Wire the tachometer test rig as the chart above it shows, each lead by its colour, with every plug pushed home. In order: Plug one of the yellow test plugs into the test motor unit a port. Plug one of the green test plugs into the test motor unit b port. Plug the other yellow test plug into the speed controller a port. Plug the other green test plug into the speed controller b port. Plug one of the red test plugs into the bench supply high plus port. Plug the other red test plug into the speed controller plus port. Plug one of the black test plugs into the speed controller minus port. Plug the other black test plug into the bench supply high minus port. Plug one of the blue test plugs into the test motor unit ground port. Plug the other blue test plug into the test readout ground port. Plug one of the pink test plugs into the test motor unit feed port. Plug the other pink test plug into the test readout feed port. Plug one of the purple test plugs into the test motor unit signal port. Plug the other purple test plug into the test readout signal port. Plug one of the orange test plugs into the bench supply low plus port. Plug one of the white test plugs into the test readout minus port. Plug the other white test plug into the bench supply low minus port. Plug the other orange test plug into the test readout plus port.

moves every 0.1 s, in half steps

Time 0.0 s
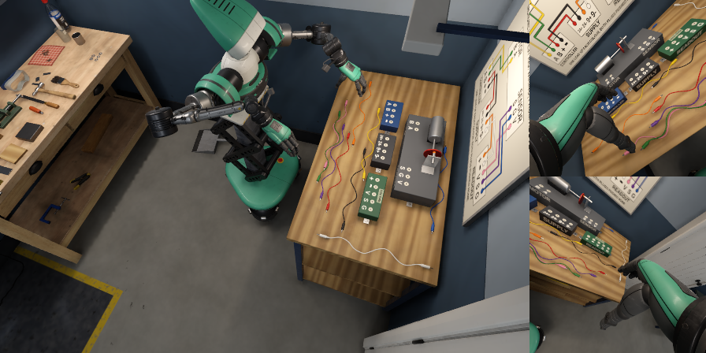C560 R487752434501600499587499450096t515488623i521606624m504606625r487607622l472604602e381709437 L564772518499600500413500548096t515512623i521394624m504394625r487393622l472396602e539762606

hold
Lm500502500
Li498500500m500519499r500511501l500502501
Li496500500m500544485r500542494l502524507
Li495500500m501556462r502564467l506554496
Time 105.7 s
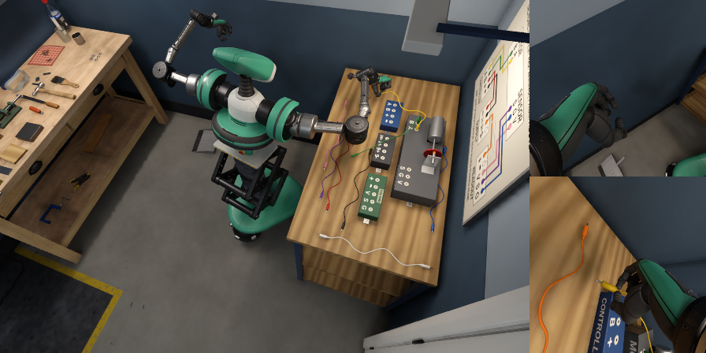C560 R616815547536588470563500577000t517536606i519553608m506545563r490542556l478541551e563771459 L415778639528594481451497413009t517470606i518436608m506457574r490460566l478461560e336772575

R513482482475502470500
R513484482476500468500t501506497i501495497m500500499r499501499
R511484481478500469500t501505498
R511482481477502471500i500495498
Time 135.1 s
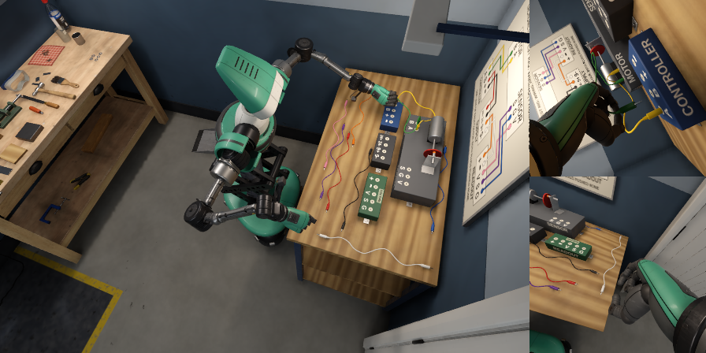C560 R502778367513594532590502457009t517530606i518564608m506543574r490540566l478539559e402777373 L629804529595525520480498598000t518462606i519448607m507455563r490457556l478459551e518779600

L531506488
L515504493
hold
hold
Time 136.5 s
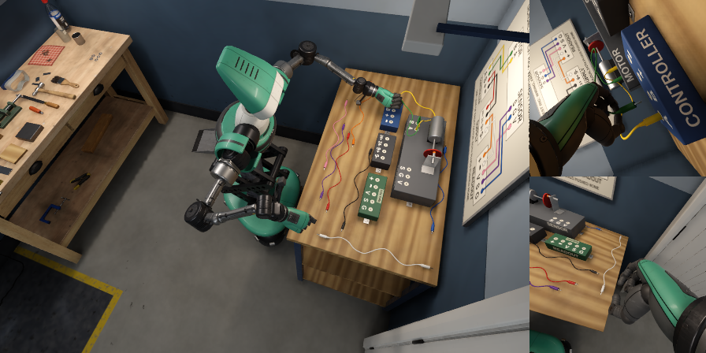C560 R502778367513594532590502457009t517530606i518564608m506543574r490540566l478539559e402777373 L634806528596521519480503598000t518462606i519448607m507455563r490457556l478459551e521781598

L501510498490500490500
L501508498491500491500
hold
L500500500500500497500
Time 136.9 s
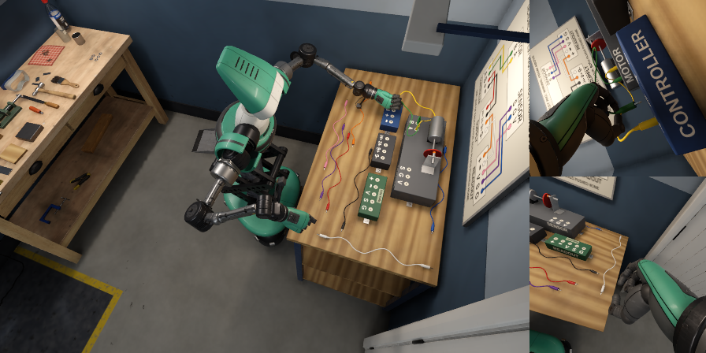C560 R502778367513594532590502457009t517530606i518564608m506543574r490540566l478539559e402777373 L634807528597517519480509598000t518462606i519448607m507455563r490457556l478459551e521785598

hold
hold
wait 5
L500502500498500499500
L500504500
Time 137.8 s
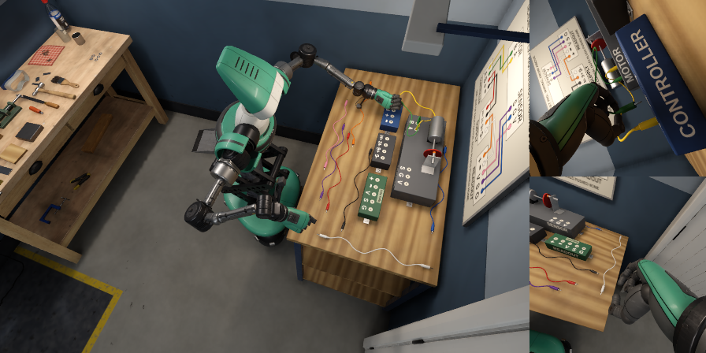C560 R502778367513594532590502457009t517530606i518564608m506543574r490540566l478539559e402777373 L634808528597516518480509598000t518462606i519448607m507455563r490457556l478459551e521785598

L499506502
L499504502
L498506499
L498508499
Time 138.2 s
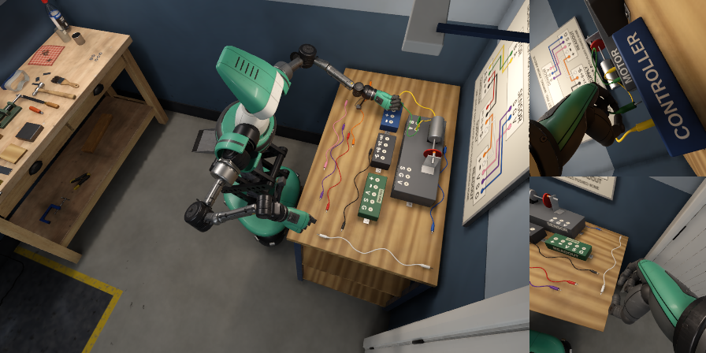C560 R502778367513594532590502457009t517530606i518564608m506543574r490540566l478539559e402777373 L634809528597516518480509598000t518462606i519448607m507455563r490457556l478459551e520786598

L497510500
L497508500
L497506500
hold
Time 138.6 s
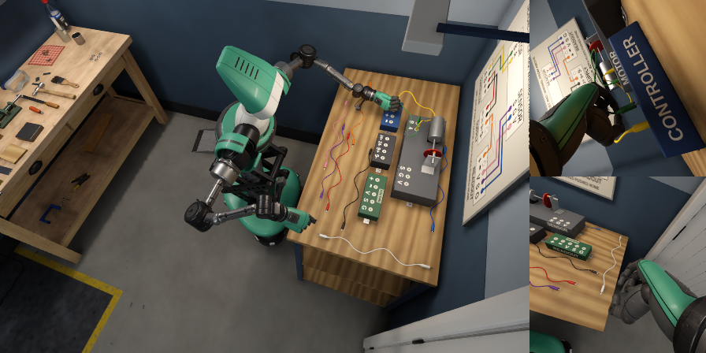C560 R502777367513594532590502457009t517530606i518564608m506543574r490540566l478539559e402777373 L633810528597516518480509598000t518462606i519448607m507455563r490457556l478459551e520787598

L500502500
Li501506497
Lt501493496i501507496
Lt501491496i501508496
Lt501490495i501509495
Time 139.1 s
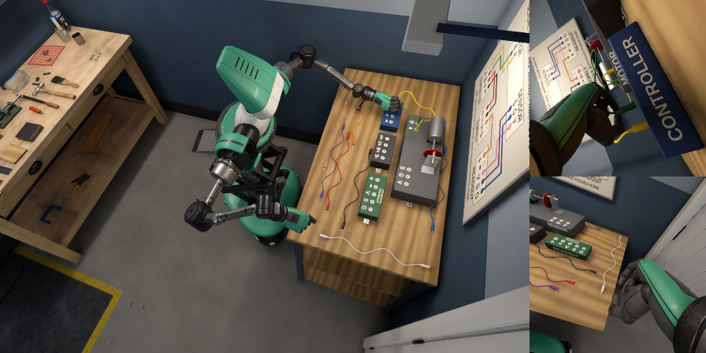C560 R502778367513594532590502457009t517530606i518564608m506543574r490540566l478539559e402777373 L633810528597516518480509598000t517462606i519448607m507455563r490457556l478459551e520787598

Lt501489494i502510494
hold
L496500499
L490502500
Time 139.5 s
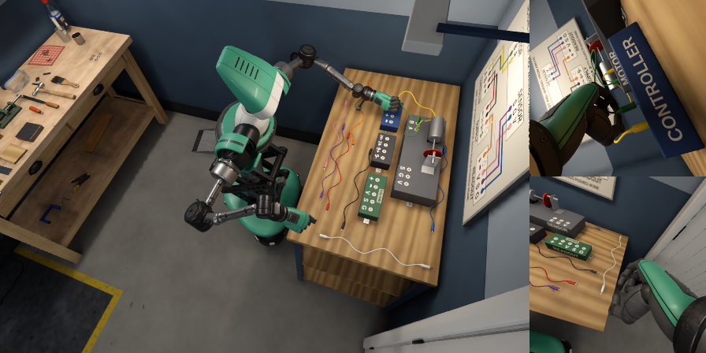C560 R502778367513594532590502457009t517530606i518564608m506543574r490540566l478539559e402777373 L633810528597516518480509598000t517462606i520448607m507455563r490457556l478459551e520787598

L489502502
L492504501
L496506502499500504500
L497512500500502507500
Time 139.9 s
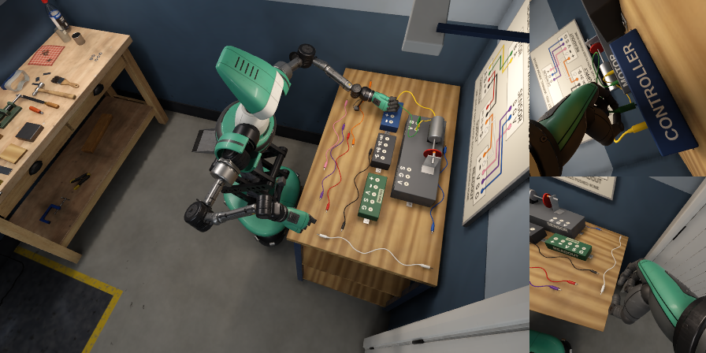C560 R502778367513594532590502457009t517530606i518564608m506543574r490540566l478539559e402777373 L631811528597517518480509598000t517460605i520450607m507455563r490457556l478459551e519786598

L500514500502502511500t501494497i501506496
L500518500502500514500t501492497i501507496
L500522500501500516500t502491496i502508495
L500526500501502516500t502490495i501510494
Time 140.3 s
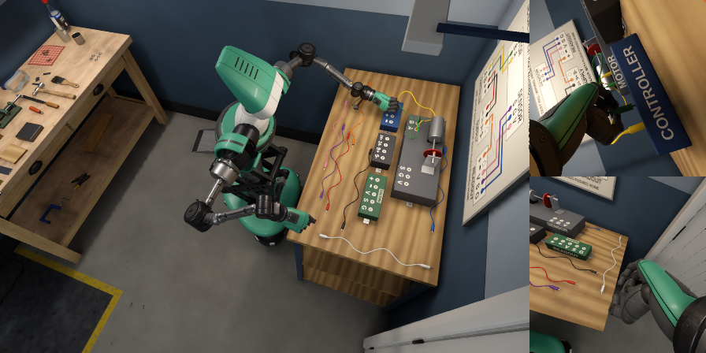C560 R502777367513594532590502457009t517530606i518564608m506543574r490540566l478539559e402777373 L631814528595525518480507598000t516459605i520450608m507455563r490457556l478459551e520784598

L498528499501502516500i502510493
L497524498501502516500
L497520498t504489494i502511492
L495512496
